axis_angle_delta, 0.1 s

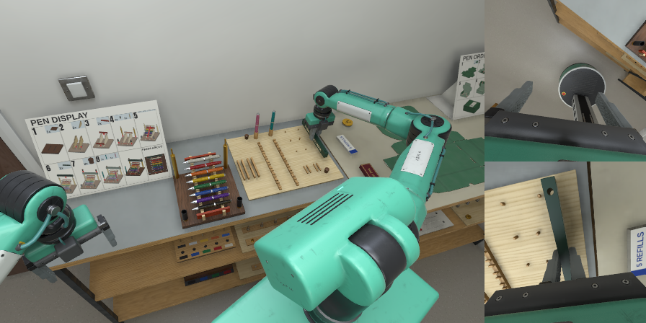R 542 -638 51, 1 0 -100, -38 -92 0, 15. L 426 281 331, 0 0 -100, 0 -100 0, 110. Camera 45 201 915, 50 -44 -75, -63 -78 4

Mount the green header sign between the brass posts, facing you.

right position: 0.6 1.8 4.8; rotation: 0.02 0.00 1.00 3.4; gripper: 0.0
left position: 0.0 0.0 0.0; rotation: -1.00 0.00 -0.07 0.1
